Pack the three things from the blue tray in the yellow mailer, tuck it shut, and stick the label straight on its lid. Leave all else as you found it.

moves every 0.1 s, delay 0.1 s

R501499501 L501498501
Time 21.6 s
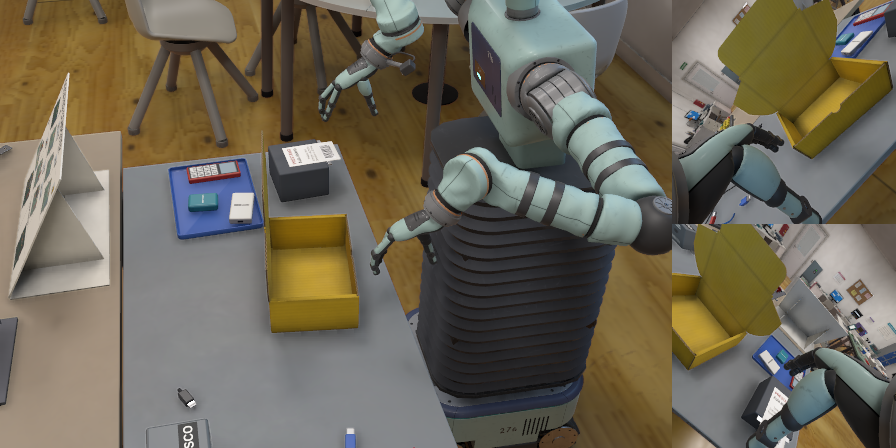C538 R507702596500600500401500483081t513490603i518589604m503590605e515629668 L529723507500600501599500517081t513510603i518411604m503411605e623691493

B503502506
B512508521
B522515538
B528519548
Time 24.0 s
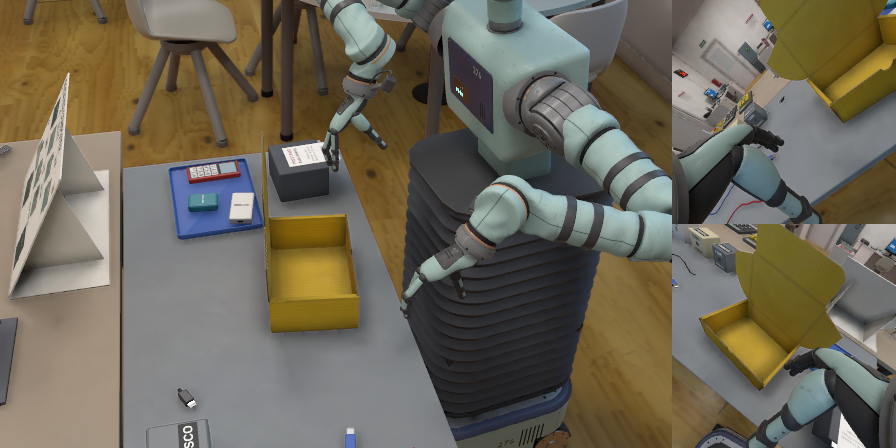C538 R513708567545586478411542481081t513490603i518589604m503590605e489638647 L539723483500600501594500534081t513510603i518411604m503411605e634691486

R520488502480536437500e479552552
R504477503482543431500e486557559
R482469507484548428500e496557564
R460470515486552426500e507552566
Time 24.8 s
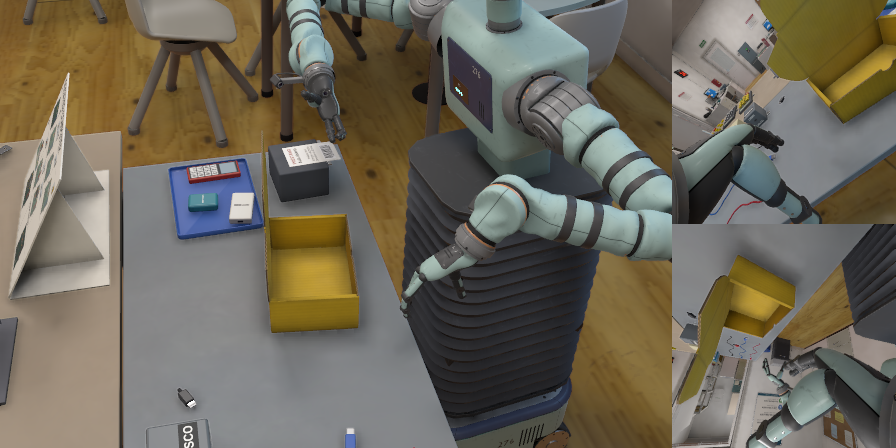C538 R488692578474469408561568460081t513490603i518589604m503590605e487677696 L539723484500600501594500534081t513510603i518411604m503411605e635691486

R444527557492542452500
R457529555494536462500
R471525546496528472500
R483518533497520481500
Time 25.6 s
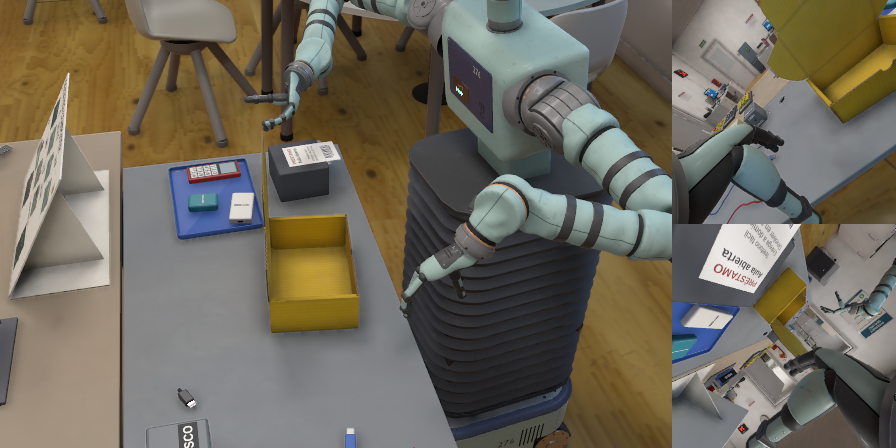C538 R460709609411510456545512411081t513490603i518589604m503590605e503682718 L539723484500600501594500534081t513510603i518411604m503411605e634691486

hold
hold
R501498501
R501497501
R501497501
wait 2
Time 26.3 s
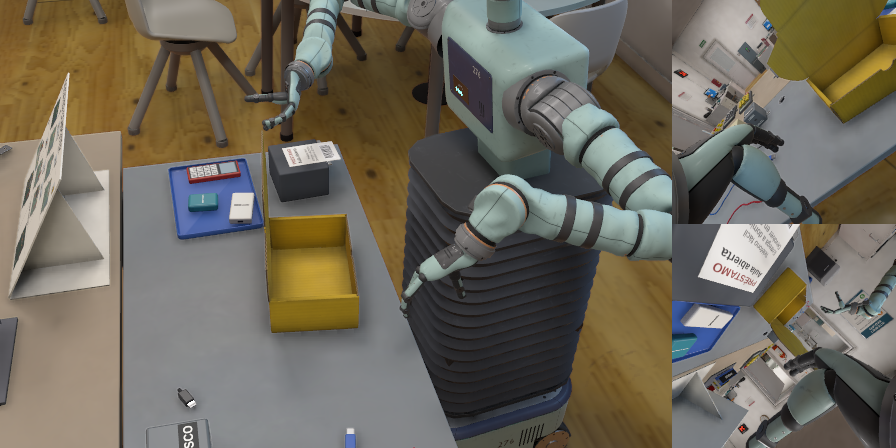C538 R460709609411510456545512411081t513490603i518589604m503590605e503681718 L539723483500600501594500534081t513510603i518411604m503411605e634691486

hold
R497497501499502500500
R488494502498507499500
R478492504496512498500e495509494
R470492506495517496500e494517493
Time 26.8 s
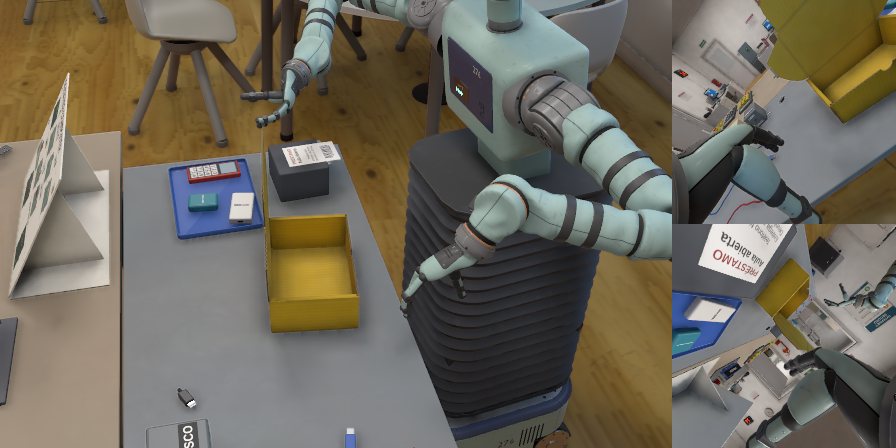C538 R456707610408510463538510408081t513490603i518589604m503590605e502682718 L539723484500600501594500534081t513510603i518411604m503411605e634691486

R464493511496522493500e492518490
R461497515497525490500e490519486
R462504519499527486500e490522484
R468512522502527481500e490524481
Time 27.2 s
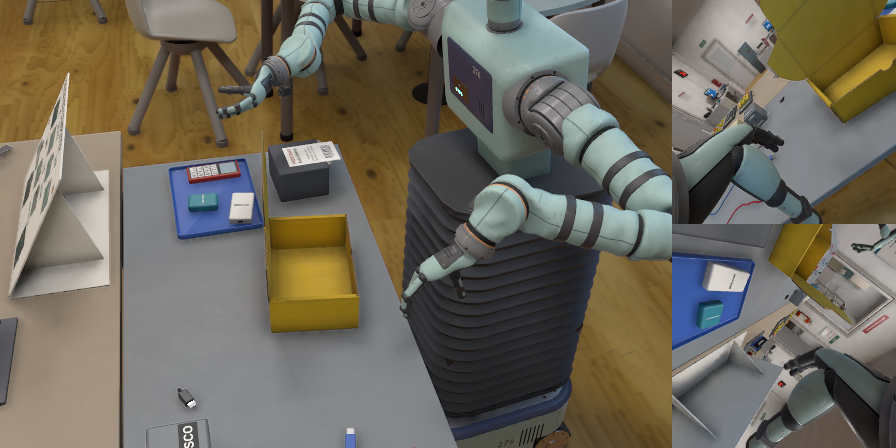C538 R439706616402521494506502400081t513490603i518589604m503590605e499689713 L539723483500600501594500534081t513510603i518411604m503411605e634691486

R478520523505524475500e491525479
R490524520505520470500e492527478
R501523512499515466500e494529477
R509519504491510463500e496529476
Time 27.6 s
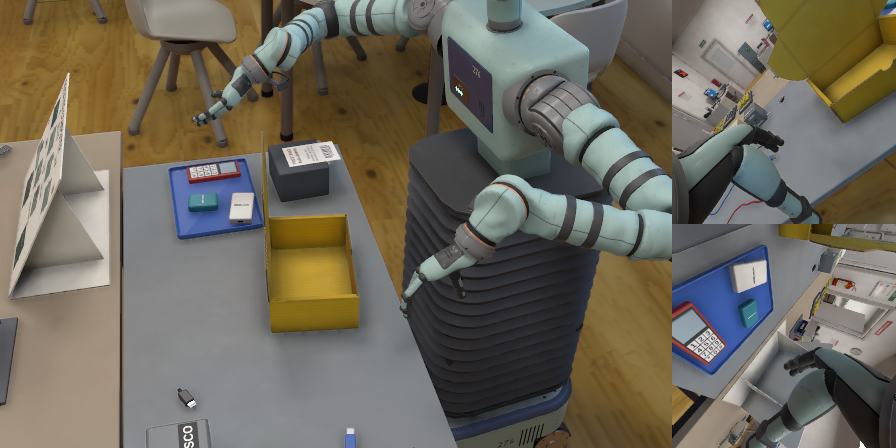C538 R432717626422557526476512404081t513490603i518589604m503590605e496699705 L539723483500600501594500534081t513510603i518411604m503411605e634691486

R515513499487506462500e498527477
R520509496486502465500e500525478
R521505495486499470500e502522481
R519501496487497475500e502518483
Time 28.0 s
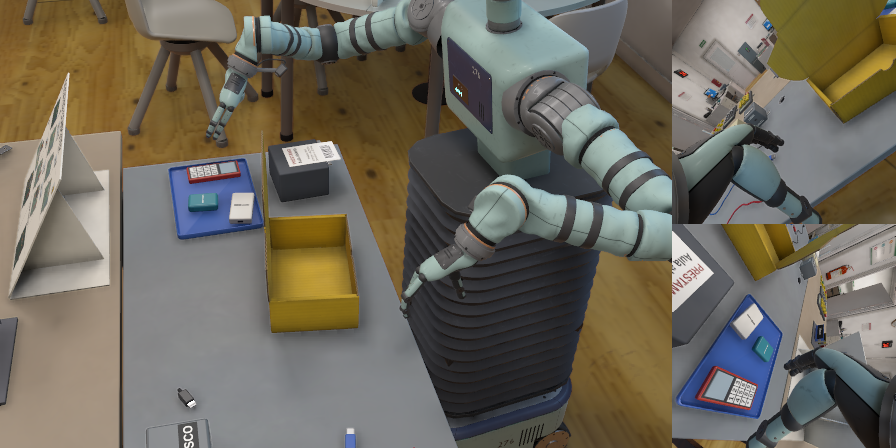C538 R440724624466593516475507403081t513490603i518589604m503590605e495711695 L539723483500600501594500534081t513510603i518411604m503411605e634691486

R516499497490496481500e502514487
R511498498493496487500e502509490
R506498500496498493500e501505494
Re500502498
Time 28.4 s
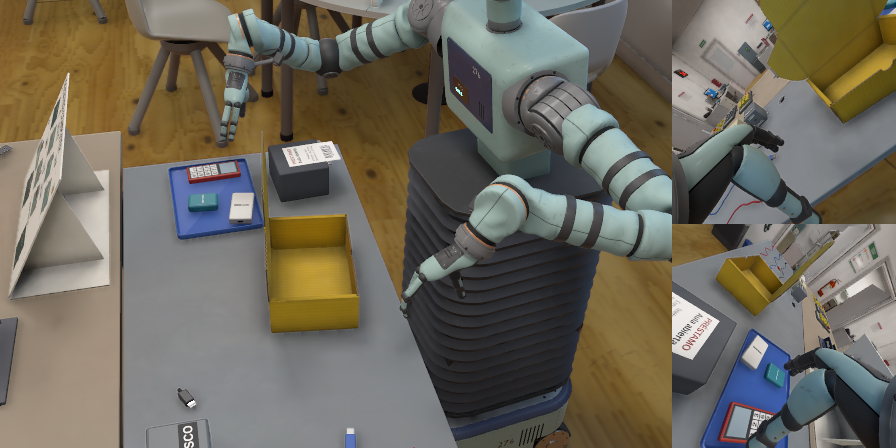C538 R446724623490600501481499402081t513490603i518589604m503590605e496718690 L539723483500600501594500534081t513510603i518411604m503411605e634691486

hold
hold
R500499501500499500500
R494504501500494501500t500506501i500494501m500494500
R487509501500488501500t500511501i500489501m500488500
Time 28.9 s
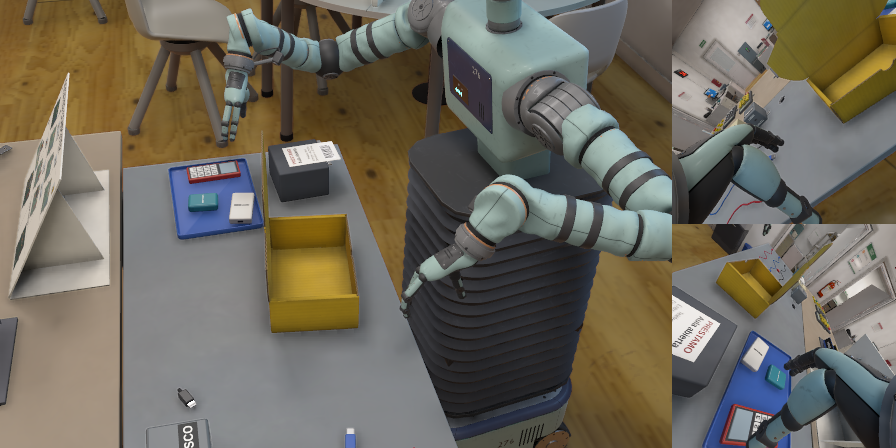C538 R446725623491600501482499402081t513490603i518589604m503590605e496718689 L539723483500600501594500534081t513510603i518411604m503411605e634691486

R479514501501482501500t500508501i500489501m500488500
R473519502501478502500t500505500i500496500m500495500
R474525502501478502500t500501500
R479529501501481502500t500509501i500496500m500498500
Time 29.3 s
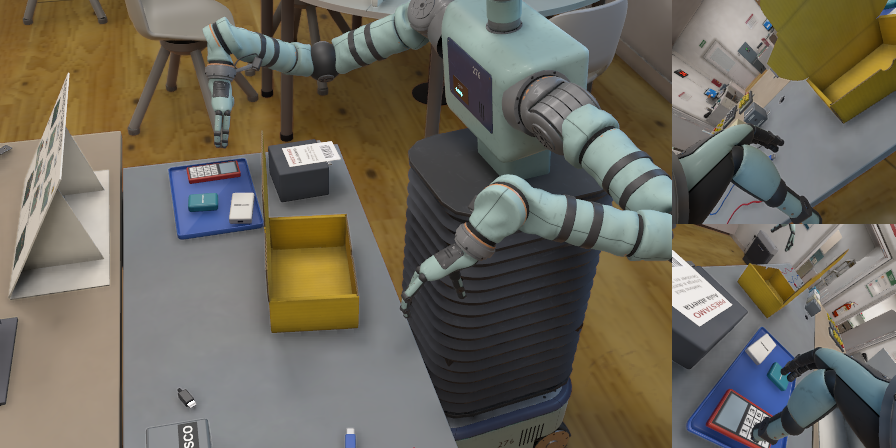C538 R437731623490599499507500400066t513499605i518578606m503578605e493717682 L539723483500600501594500534081t513510603i518411604m503411605e634691486

R489526501501489502500t500502500i500499500
R497520501t500505500i500497500
R501510502500500501500t500512499i500492500m500495499
Rt500501500i500499500m500499500
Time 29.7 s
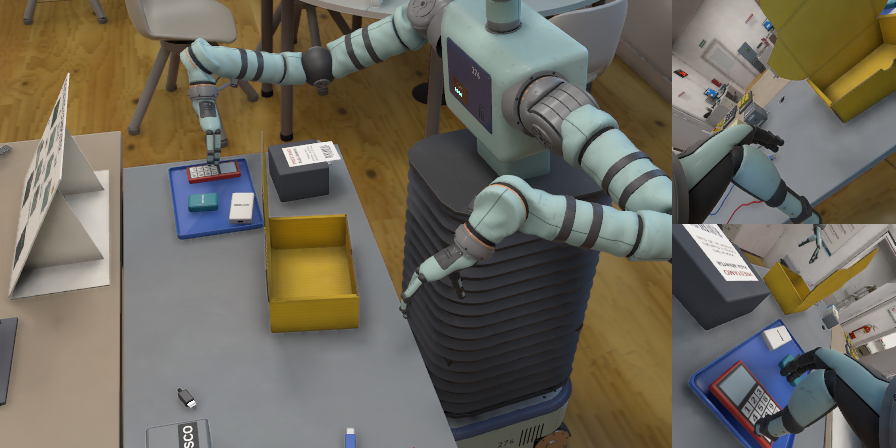C538 R431743623489599498526501403059t513504605i518576606m504576605e491717676 L539723483500600501594500534081t513510603i518411604m503411605e635691486

R501499501t500495500i500503500m500501500
hold
R500500501
R500507502t500496499i500503499m500503500
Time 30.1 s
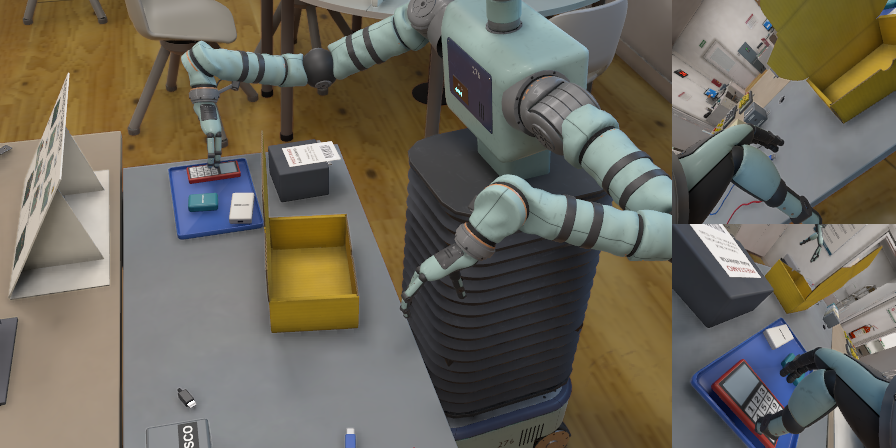C538 R431744623488599498525501403059t513504605i518575606m504575605e491717676 L539723483500600501594500534081t513510603i518411604m503411605e635691486

R500515502
R501517502t500498500i500502500
R501515501
R501509498
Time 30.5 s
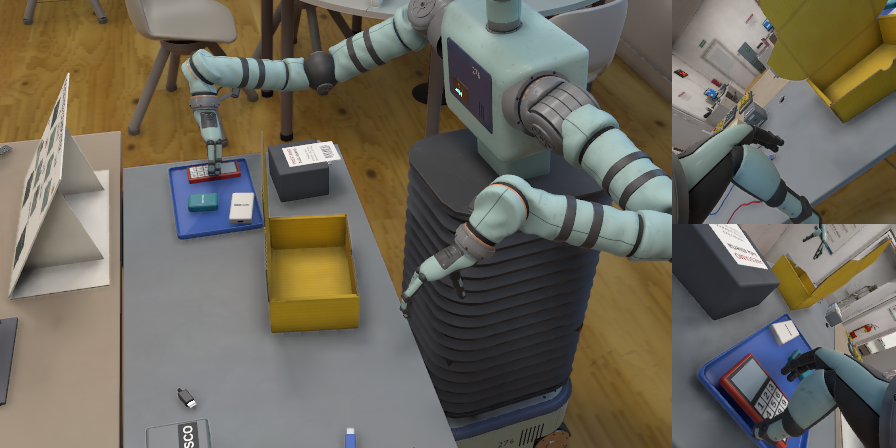C538 R431750623488599498525501403065t513500604i518578605m503578605e492719675 L539723483500600501594500534081t513510603i518411604m503411605e635691486

R502502495
R503499492e501502492
R504498490e501503491
R504498489
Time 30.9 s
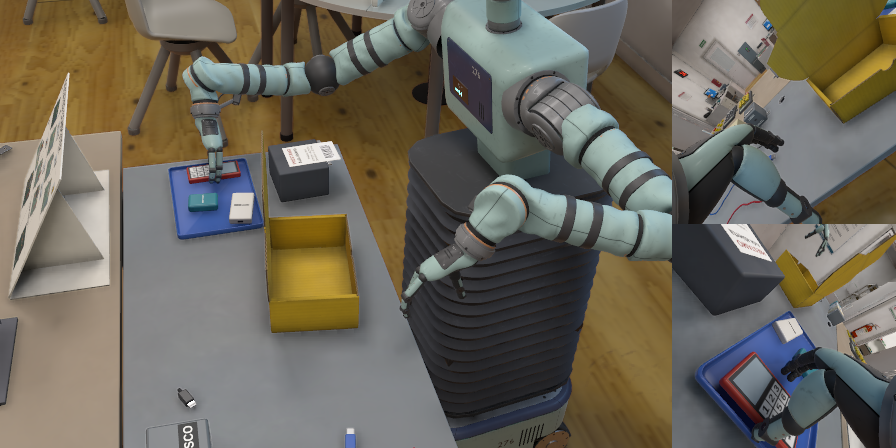C538 R432752621488599498525501403067t512499604i518579605m503578605e493721673 L539723483500600501594500534081t513510603i518411604m503411605e635691486

R503499491
R502499495
hold
Rt500501500
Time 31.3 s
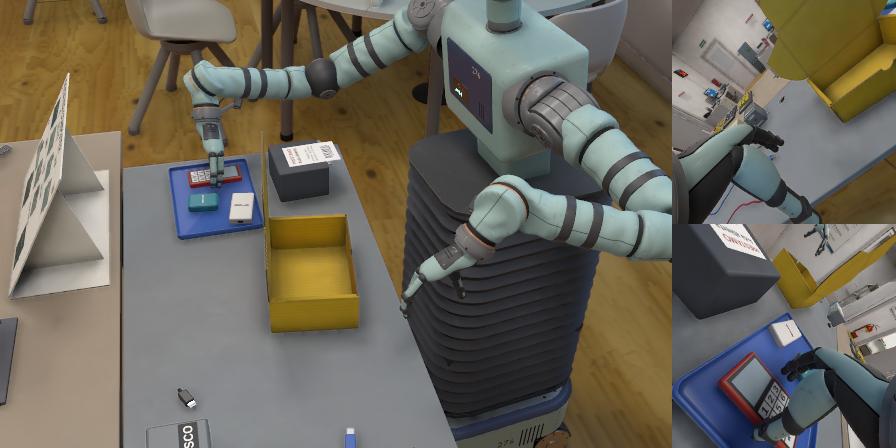C538 R433752617488599498525501403066t513499605i518579605m503578605e493721671 L539723483500600501594500534081t513510603i518411604m503411605e634691486

hold
hold
R500499504
R500500507500499500500
R500502506
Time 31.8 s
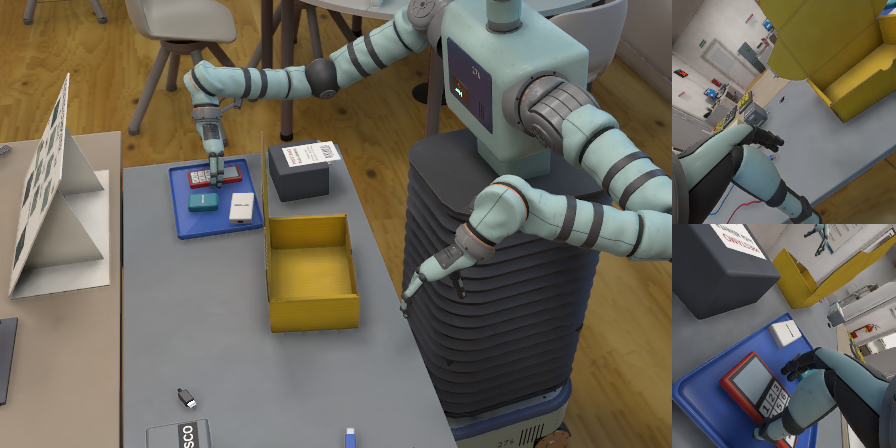C538 R432752617488599498525501403065t513500605i518579605m503578605e493721671 L539723483500600501594500534081t513510603i518411604m503411605e635691486

R500504504
hold
hold
hold
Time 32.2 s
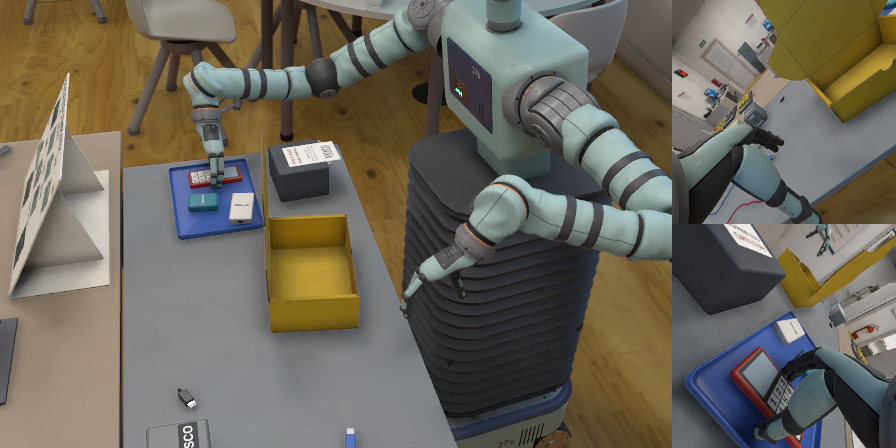C538 R432754619488599498526501403065t513500605i518579605m503578605e493722671 L539723483500600501594500534081t513510603i518411604m503411605e635691486

Rt500504500i500495500m500495500
hold
Rt500504500i500496500m500495500
Rt500504500i500495500m500495500
Rt500504500m500495500
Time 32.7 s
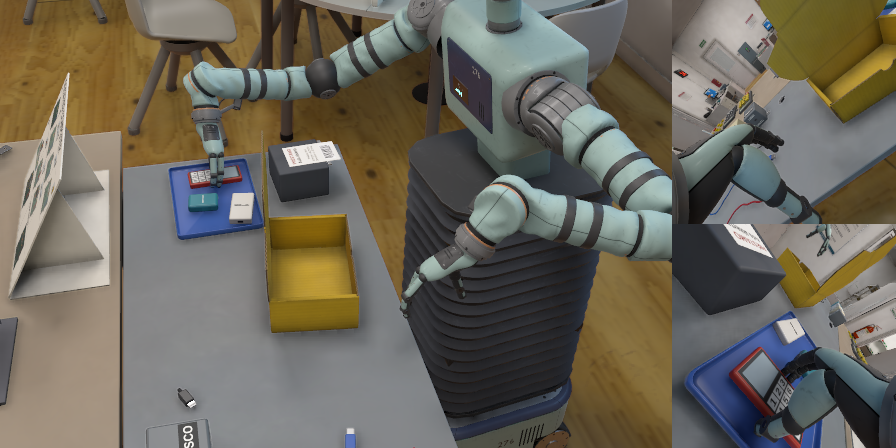C538 R432754619488599498526501403057t513504605i518574605m504574605e493722671 L539723483500600501594500534081t513510603i518411604m503411605e635691486

Rt500504500i500495500m500495500
Rt500499500i500495500m500495500
Rt500502500i500499500m500499500
Rt500510500i500496500m500499500
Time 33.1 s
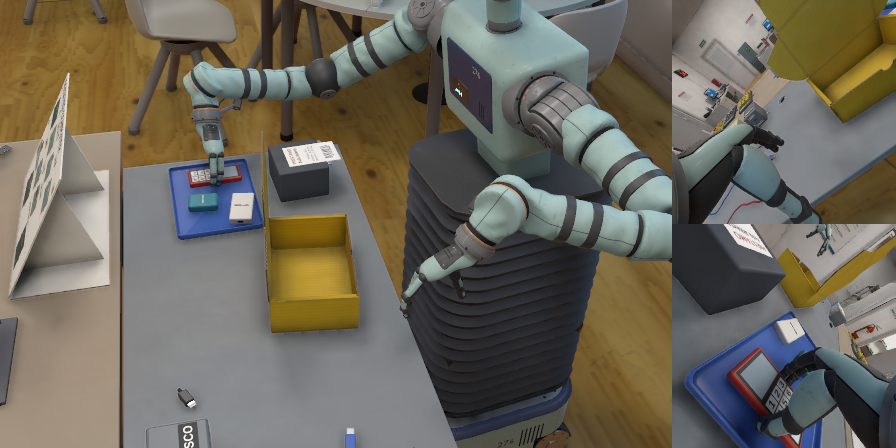C538 R432754619488599498526501403051t513506605i518569605m504569605e493722671 L539723483500600501594500534081t513510603i518411604m503411605e635691486

Rt501518498i500493499m500497499
R501494501t501518498i500491499m500495499
R501486501t501518498i500489499m500493499
R502473500i500488499m500492499
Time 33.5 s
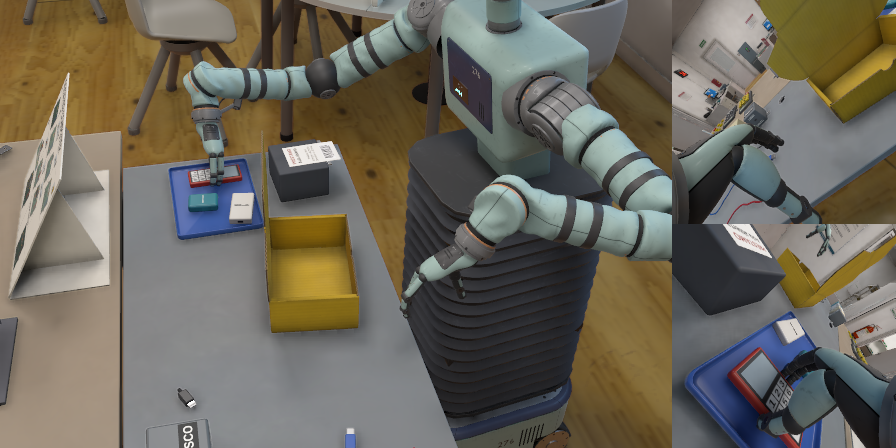C538 R432753619488599498526501403049t513508604i518570605m504570605e493721671 L539723483500600501594500534081t513510603i518411604m503411605e635691486

R504460499
R513457492
R526462483500501500500
R537470477500502500500
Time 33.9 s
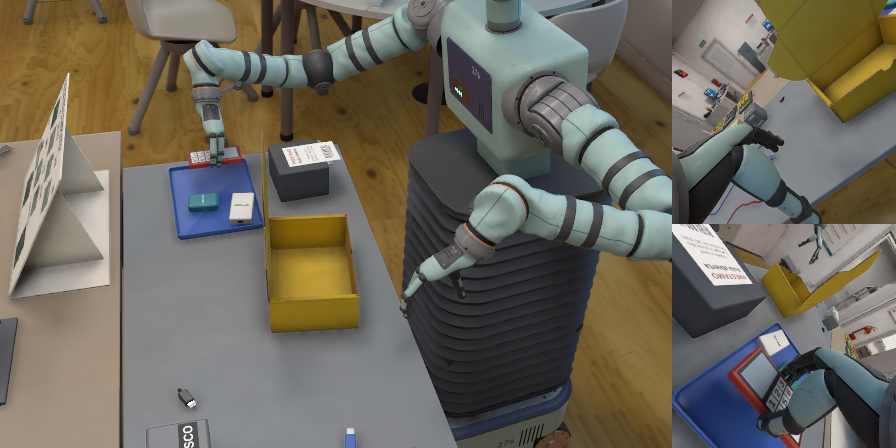C538 R435739617488599498526501403048t513508605i518569605m504569605e491717674 L539723483500600501594500534081t513510603i518411604m503411605e635691486

R543478474500502500500e505506502
R546483475499502499500e506508500
R548487477499502499500e506508501
R551492479499502499500e506509501
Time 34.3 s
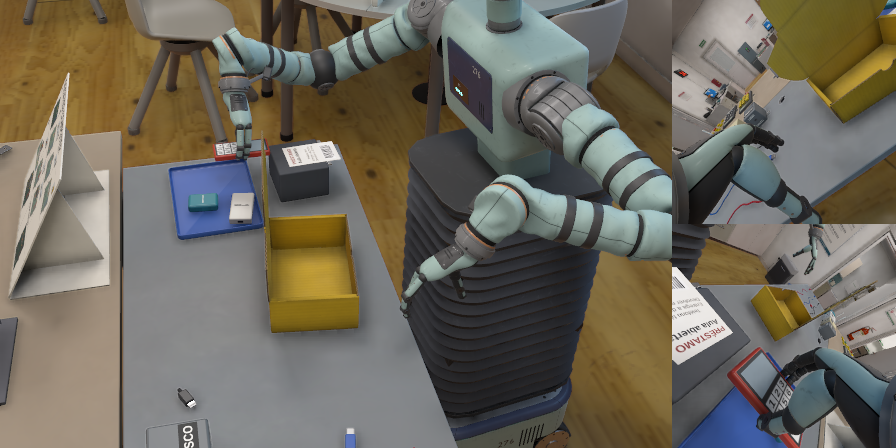C538 R452728606487599499523502403048t513508605i518569605m504569605e493719676 L539723483500600501594500534081t513510603i518411604m503411605e635691486

R553495480499502499500e506509499
R549498477500502499500e504508492
R543499469500502499500e501507480
R533500459499503499500e499505468
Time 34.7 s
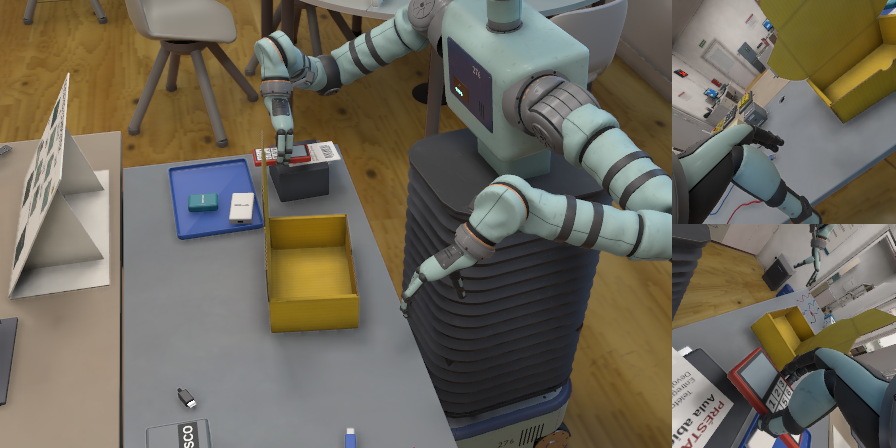C538 R474727597487599499519502402048t513508605i518569605m504569605e495722675 L539723483500600501594500534081t513510603i518411604m503411605e634691486

R521500451499503499500e498502458
R513500447e499499453
R508500447499502500500e502497451
R506500447e505495452
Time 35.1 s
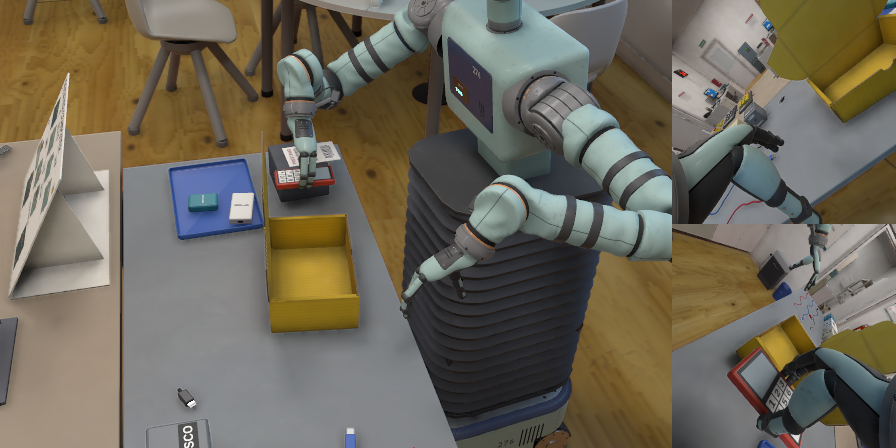C538 R485727576488599500516501401048t513508605i518569605m504569605e494723658 L539723483500600501594500534081t513510603i518411604m503411605e634691486

R506500446499502500500e505490453
R506500446499502501500e500480459
R506500446499502501500e495470464
R505500447499503500500e495463464
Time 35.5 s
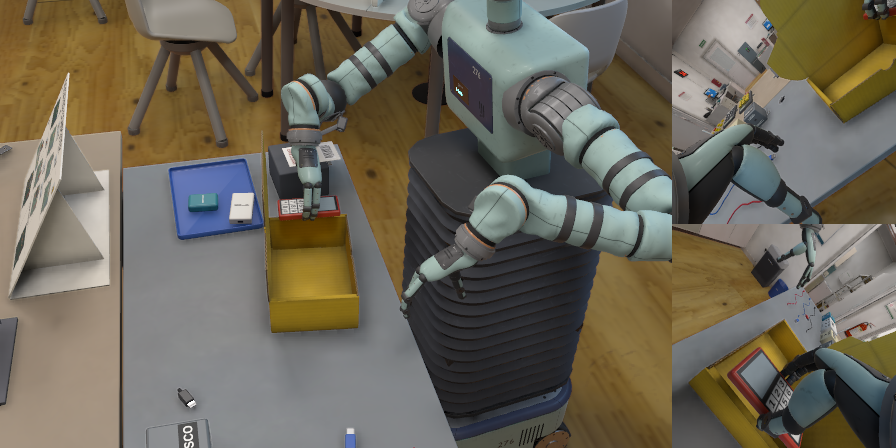C538 R487728551488599500512502401048t513508605i518569605m504569605e495717638 L539723483500600501594500534081t513510603i518411604m503411605e634691486

R504500447e501462462
R503499454499502501500e509471463
R503499465
R502499478498501501500
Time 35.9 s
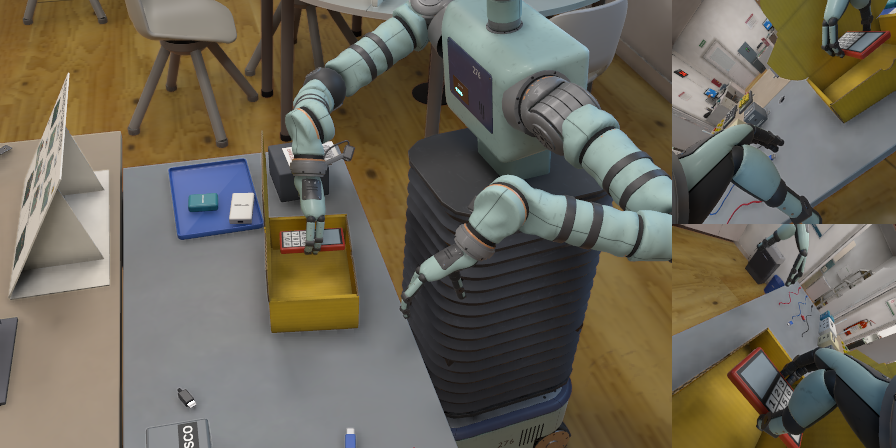C538 R489729529488599501509502400048t513508605i518569605m504569605e495702622 L539723483500600501594500534081t513510603i518411604m503411605e634691486

hold
R500498500
hold
hold
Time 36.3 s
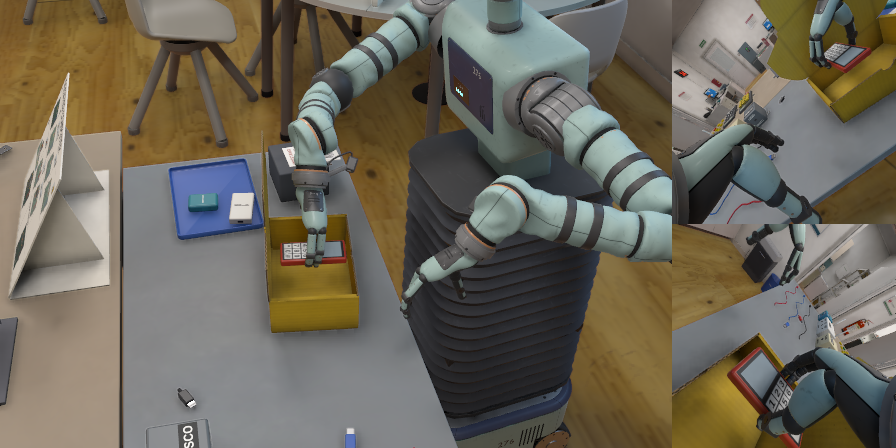C538 R490729522488599500508501400048t513508605i518569605m504569605e498700617 L539723483500600501594500534081t513510603i518411604m503411605e634691486

R500506501
R500516502
R501526503
R501532502
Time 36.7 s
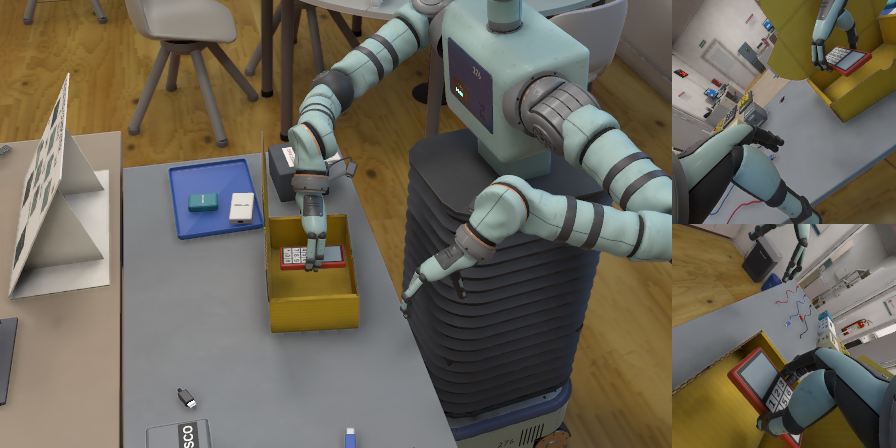C538 R490733522488599500508501400048t513508605i518569605m504569605e499702617 L540723483500600501594500534081t513510603i518411604m503411605e634691486

R501533502
R501530502e505509500
R501522502e501503500
R500514502e500500499
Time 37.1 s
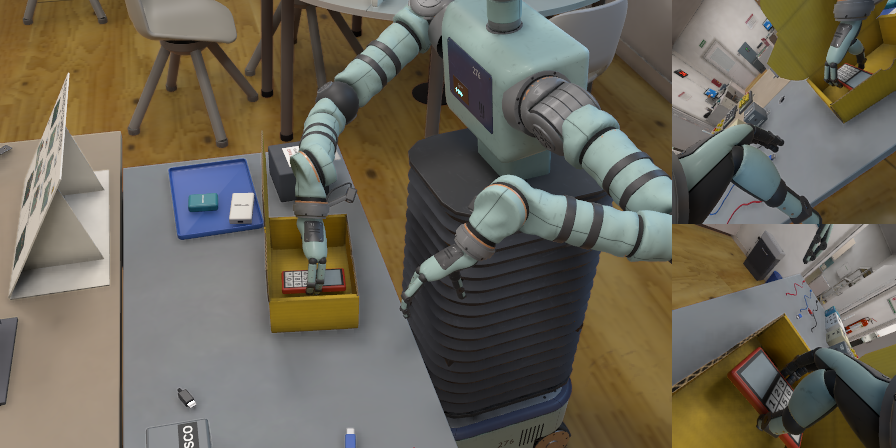C538 R490748523488599500508501400048t513508605i518569605m504569605e501708618 L539723483500600501594500534081t513510603i518411604m503411605e634691486

R500509502
R501506502
R501503501
hold
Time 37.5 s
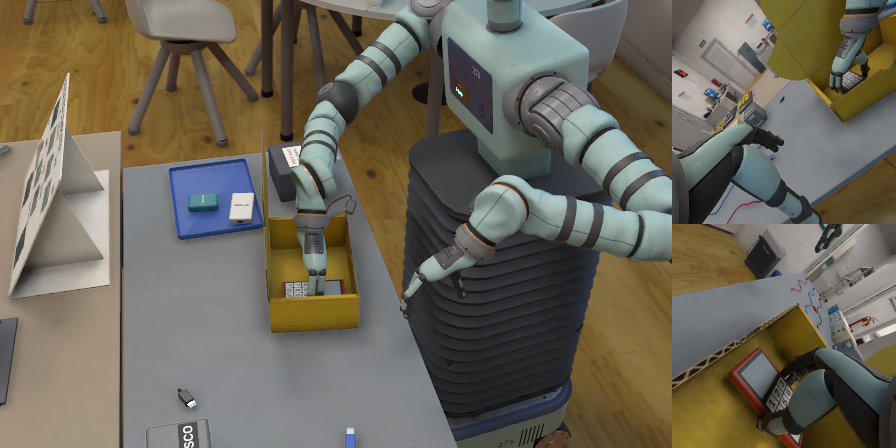C538 R490754523488599500508501400048t513508605i518569605m504569605e502709618 L539723483500600501594500534081t513510603i518411604m503411605e634691486

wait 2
R501498502
Rt500513499i499491499m500494499
Rt500504500i500497500m500498500
Rt500499500i500501500m500501500
Rt500499500i500502500m500502500
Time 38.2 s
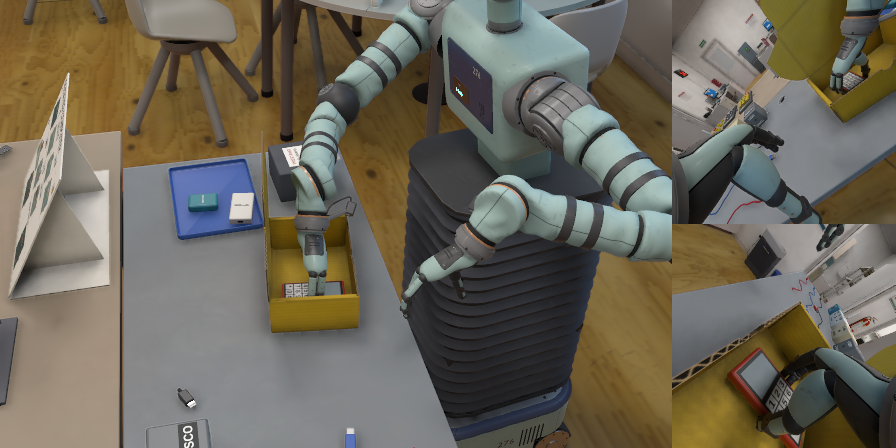C538 R490754523488599500508501400050t513507605i518569605m503569605e502709618 L539723483500600501594500534081t513510603i518411604m503411605e634691486

Rt500499500i500502500m500502500
Rt500498500i500502500m500502500
Rt500497500i500503500m500503500
Ri500503500m500503500
Rt500499500
hold
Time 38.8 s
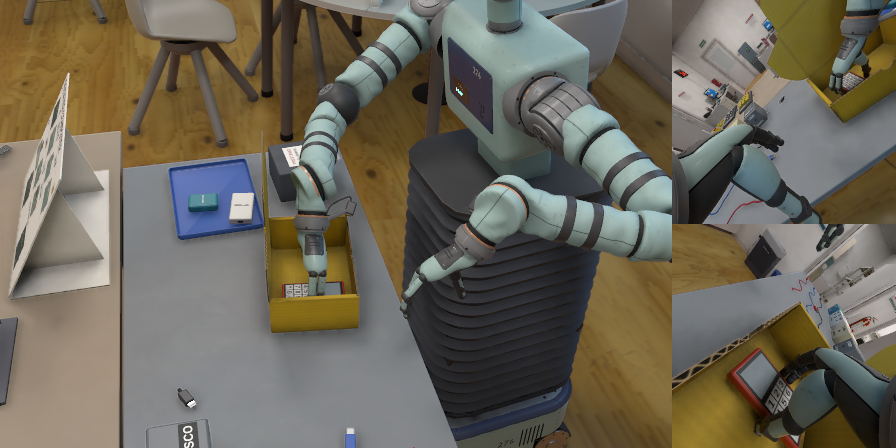C538 R490754523488599500508501400058t513503605i518574605m503574605e502709618 L539723483500600501594500534081t513510603i518411604m503411605e634691486

R502498501
hold
R501497502
R500491502
R499481501
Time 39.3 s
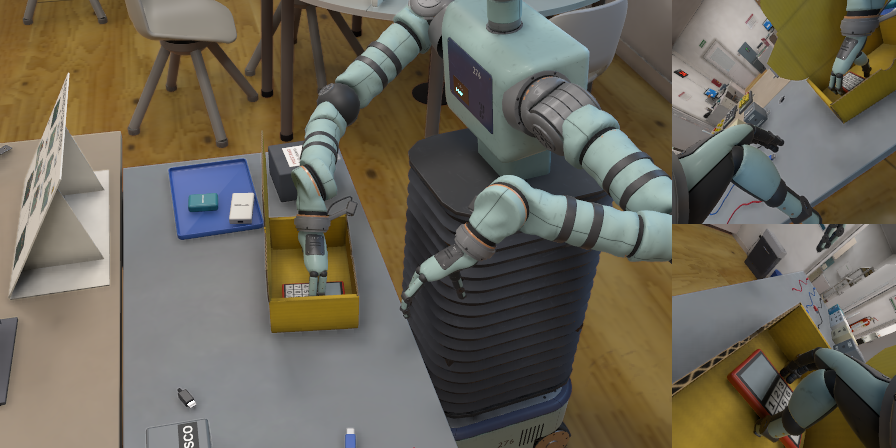C538 R490754523488599500508501400058t513503605i518574605m503574605e502709618 L539723483500600501594500534081t513510603i518411604m503411605e634691486

R500468501
R501458502
R501452505
R500453512
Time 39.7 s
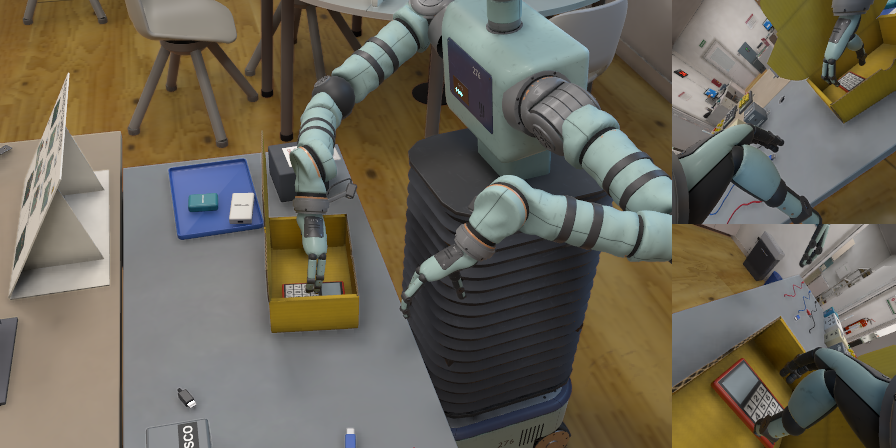C538 R490741523487599500508501400058t513503605i518574605m503574605e499704619 L539723483500600501594500534081t513510603i518411604m503411605e634691486

R498468529
R496486545
R495495553
R496497555
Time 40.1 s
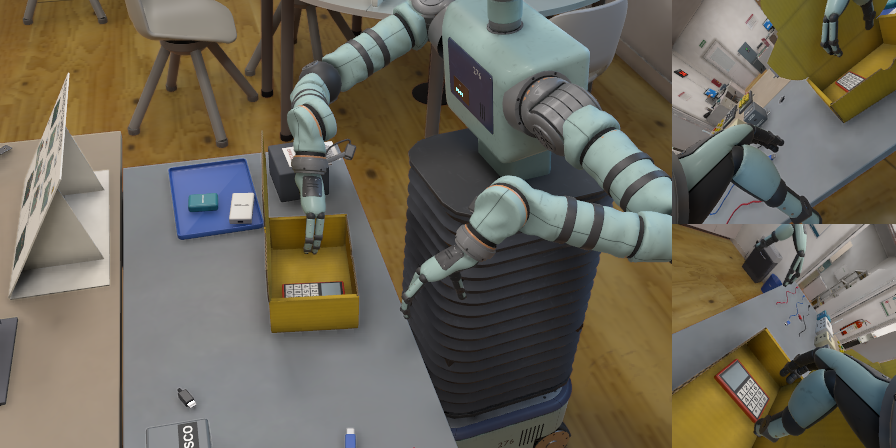C538 R489728534487599499508500400058t513503605i518574605m503574605e491701629 L540723483500600501594500534081t513510603i518411604m503411605e634691486

R497498554501499499500
R496499553
R496498554
R495498554501499499500
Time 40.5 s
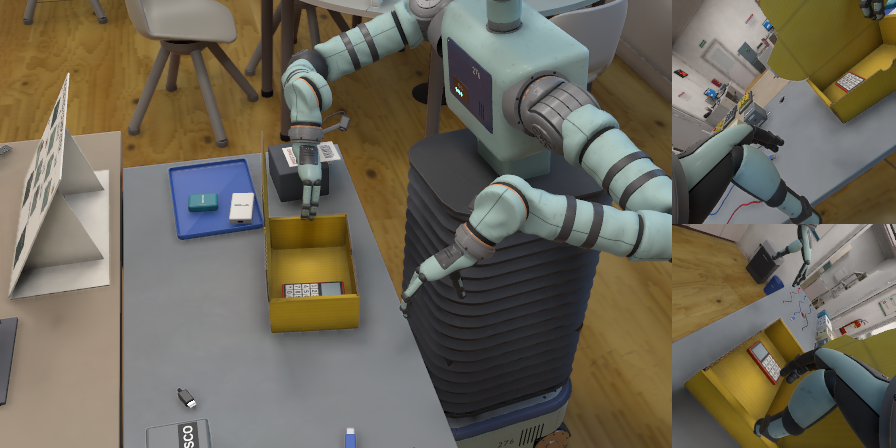C538 R486727557487599499509500400058t513503605i518574605m503574605e485705650 L539723483500600501594500534081t513510603i518411604m503411605e635691486

R490499553
R483499551
R473499544
R464499536501499500500e505499528
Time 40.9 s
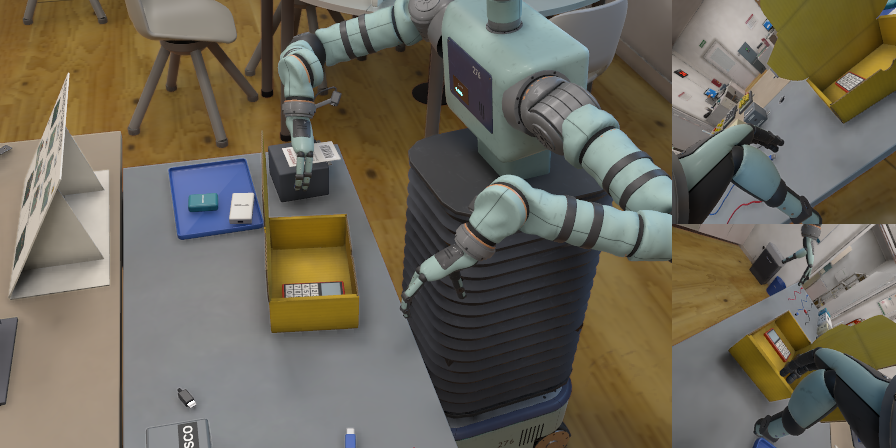C538 R482726580487599499510500400058t513503605i518574605m503574605e484705673 L539723483500600501594500534081t513510603i518411604m503411605e635691486

R456500525
R451502517
R450504512500499500500
R450507508
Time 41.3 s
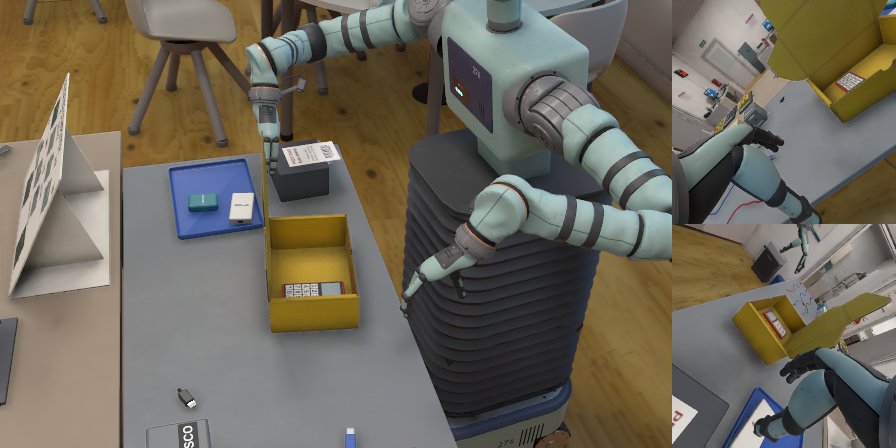C538 R463727592488599500511501401058t513503605i518574605m503574605e486704680 L539723483500600501594500534081t513510603i518411604m503411605e634691486

R450510505
R451513503
R454519501500500501500
R460524500
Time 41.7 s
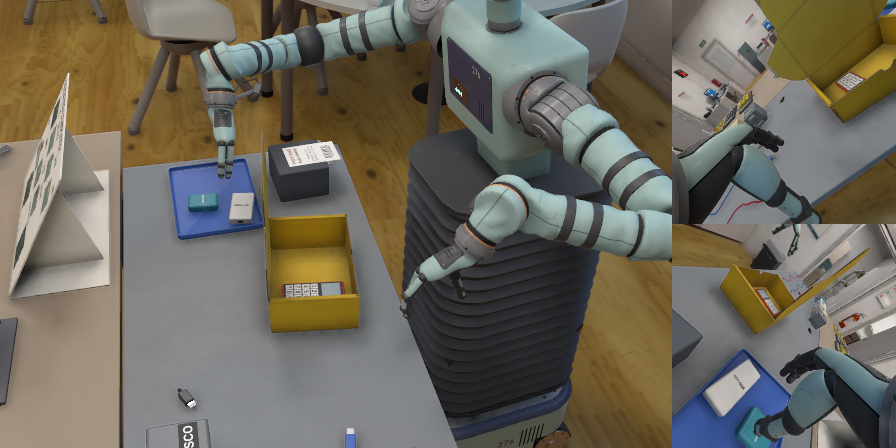C538 R440731594489599499512501401058t513503605i518574605m503574605e484703673 L539723483500600501594500534081t513510603i518411604m503411605e635691486

R477525500
R493523500
R500513501
hold
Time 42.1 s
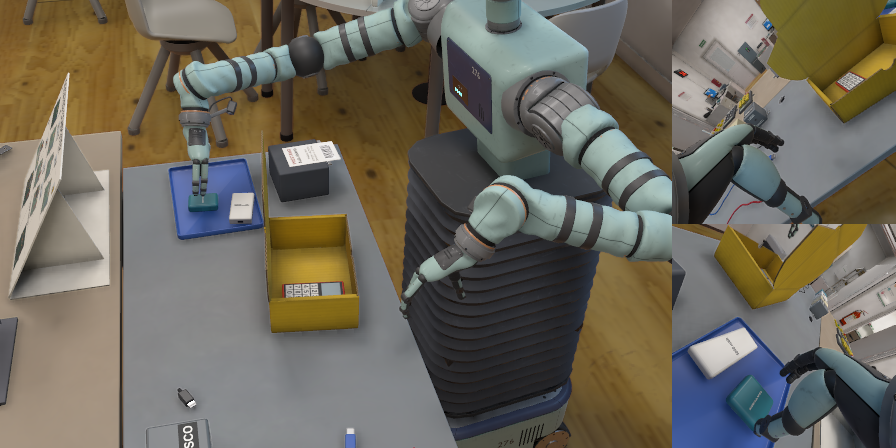C538 R429742593489599499512500401058t513503605i518574605m503574605e484704664 L539723483500600501594500534081t513510603i518411604m503411605e635691486

hold
hold
R501506501
R501513501
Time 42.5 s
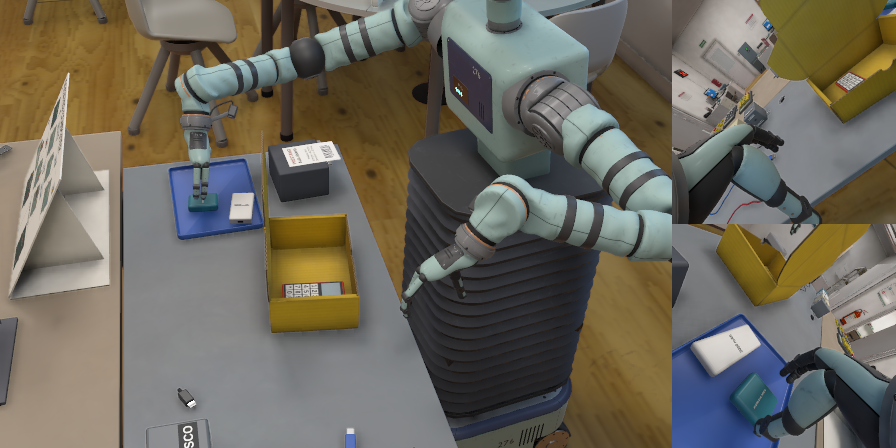C538 R429743594488599499512501401058t513503605i518574605m503574605e484705664 L539723483500600501594500534081t513510603i518411604m503411605e635691486

R501515501
R501515501
R501514501
R501512501
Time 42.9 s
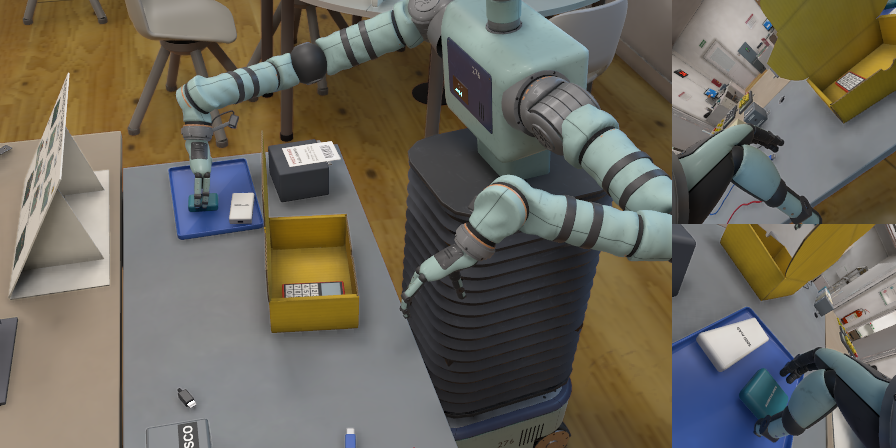C538 R429750593488599499512501401058t513503605i518574605m503574605e485708663 L539723483500600501594500534081t513510603i518411604m503411605e635691486

R501507501
hold
hold
Rt500503500i500498500m500497500
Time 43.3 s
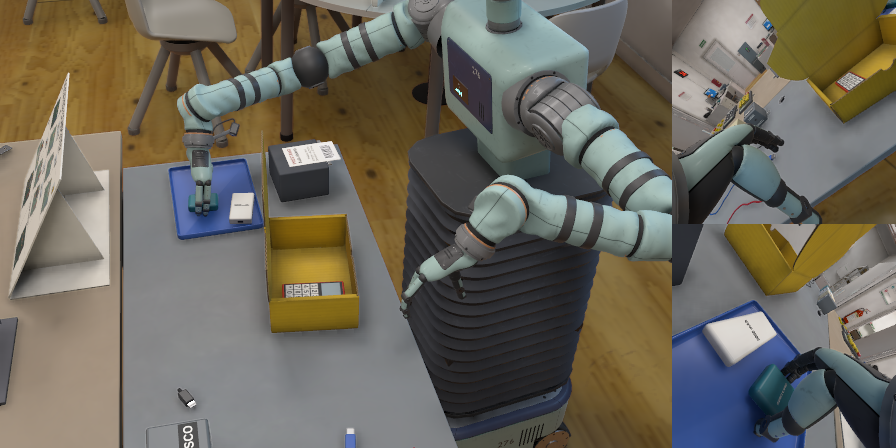C538 R429754593488599499512501401058t513503605i518575605m503574605e486710662 L539723483500600501594500534081t513510603i518411604m503411605e635691486

R501498501t500505500i500495500m500495500
Rm500495500
Rt500504500i500495500m500495500
Rt500504500i500495500m500495500
Rt500504500i500495500m500495500
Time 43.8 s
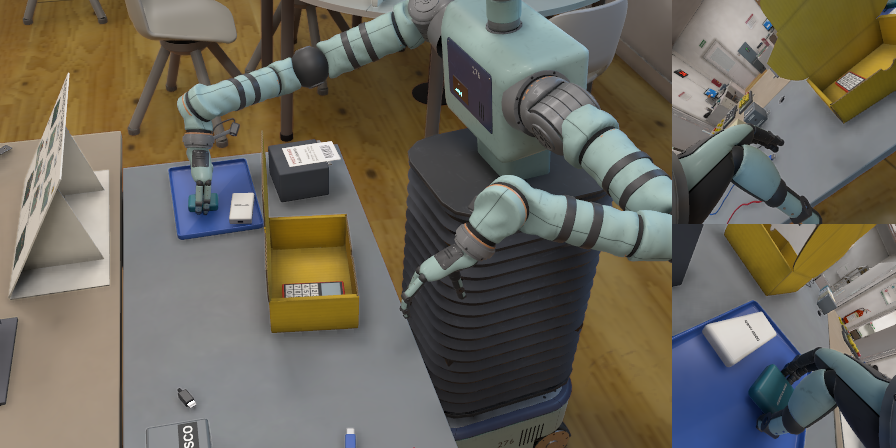C538 R429754593488599499512501401049t513508605i518570605m503569606e486710662 L539723483500600501594500534081t513510603i518411604m503411605e635691486

Rt500499500i500495500m500497500
Rt500504500i500498500m500499500
Rt500511499i500495499m500497499
Rt501518498i499492499m500496499
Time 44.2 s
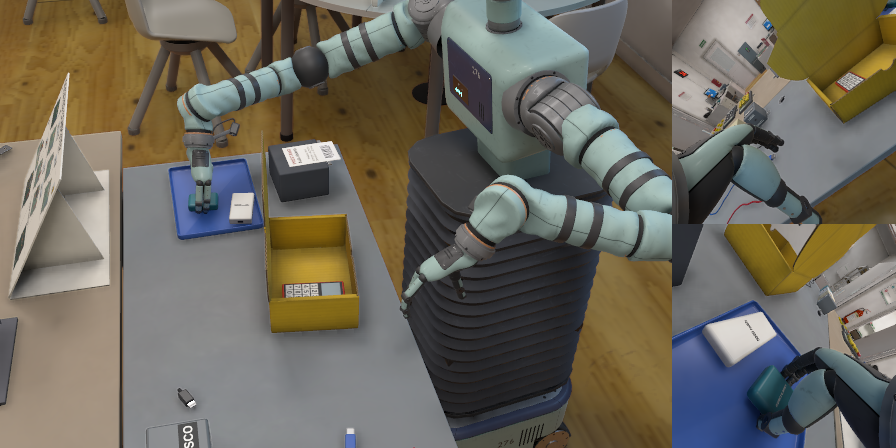C538 R429754593488599499512501401045t513508605i518566606m503566606e486710662 L539723483500600501594500534081t513510603i518411604m503411605e635691486

R501497501t501518497i499491498m500495498
R501490501t501518497i500489498m500493498
R501481501
R503469501
R507459501
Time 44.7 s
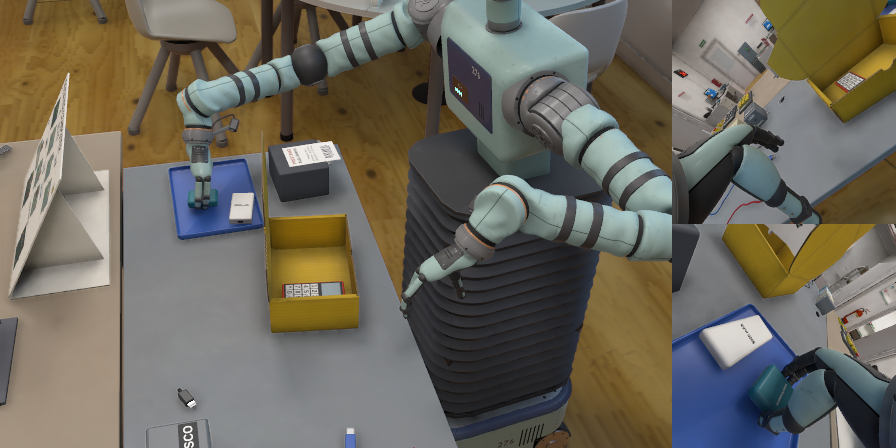C538 R429750593488599499512501401042t513511604i518566605m503566605e485708663 L539723483500600501594500534081t513510603i518411604m503411605e635691486

R520459501500501500500
R534465502
R544473502
R550480500
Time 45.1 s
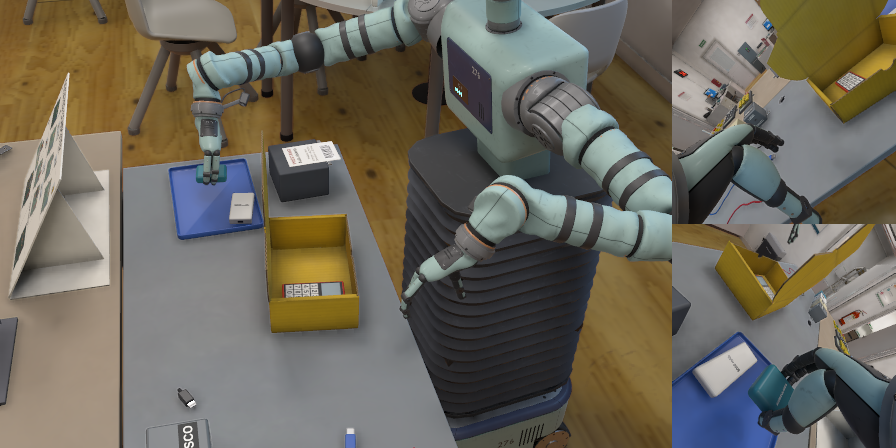C538 R438734593487599500511501401042t513511604i518566605m503566605e484704671 L539723483500600501594500534081t513510603i518411604m503411605e635691486

R552485497
R552489495
R552492491500501499500
R551496487
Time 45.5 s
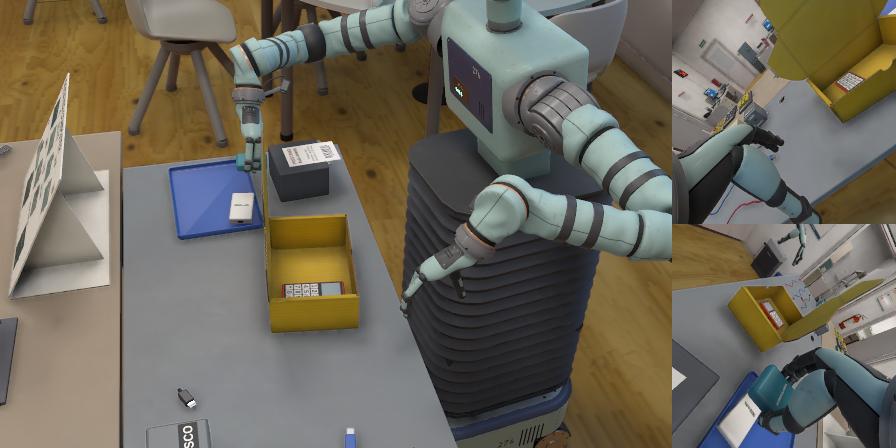C538 R460727592487599500511501401042t513511604i518566605m503566605e486703680 L539723483500600501594500534081t513510603i518411604m503411605e635691486

R547498478e499506485
R541500469
R531501460499500499500
R521501454499501499500
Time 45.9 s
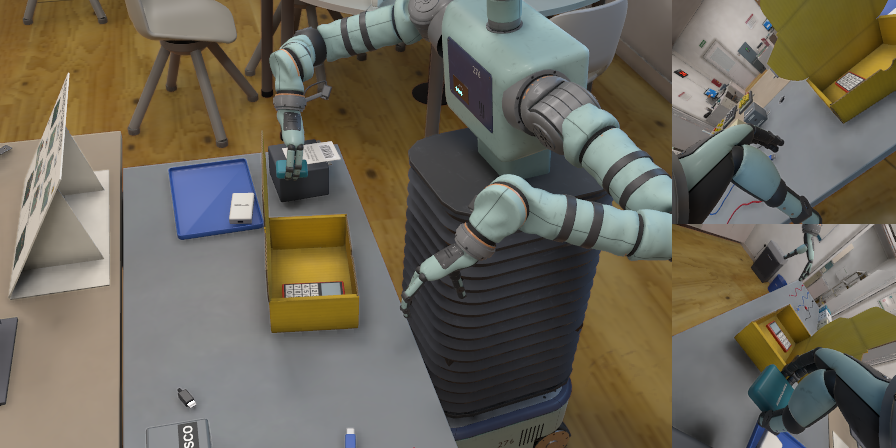C538 R480727582487599500510502400042t513511604i518566605m503566605e485705674 L539723484500600501594500534081t513510603i518411604m503411605e634691486

R513501451
R508501449
R506501449e507500449
R505501452499501500500e510500452
